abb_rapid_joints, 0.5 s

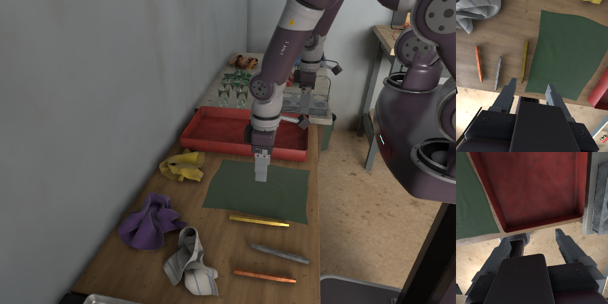R joints 24 5 51 103 0 21 -24, 330 -311 951, 0 0 -100, 0 -100 0, 94. L joints -17 30 24 103 0 23 20, 409 81 942, 0 0 -100, 4 -100 0, 62. Torso joints 776. Base. Camera 319 734 1419, 22 -81 -55, -97 -26 -2
T_ROB_R: MoveAbsJ [24.3,5.2,51.2,102.6,0.0,21.0,-24.3], vmax, fine, tool0;
T_ROB_R: g_MoveTo 94.0;
T_ROB_L: MoveAbsJ [-17.2,29.8,24.0,103.5,-0.4,22.7,19.7], vmax, fine, tool0;
T_ROB_L: g_MoveTo 62.1;
Set_torso [775.5];
Set_base [0.0,0.0,0.0];

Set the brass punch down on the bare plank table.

T_ROB_L: MoveAbsJ [-12.5,40.3,29.2,98.7,0.0,11.1,16.9], vmax, fine, tool0;
T_ROB_L: g_MoveTo 40.2;
Set_base [0.1,0.0,0.0];
